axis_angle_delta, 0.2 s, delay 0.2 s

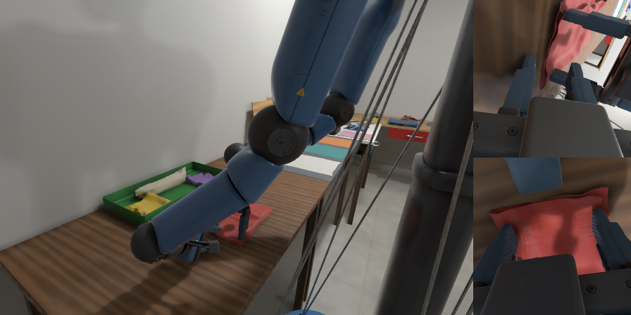R 346 98 17, 0 14 -99, 100 0 1, 85. L 348 172 33, 0 -88 -47, 0 -47 88, 36. Base. Camera -2 626 456, 50 -80 -32, -84 -54 4

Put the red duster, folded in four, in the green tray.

right position: -0.1 0.0 2.0; rotation: -0.63 0.78 -0.03 0.7; gripper: 7.9
left position: 0.0 0.0 0.0; rotation: 0.43 0.74 -0.51 0.1; gripper: 3.6
base: 0.0 0.0 0.0
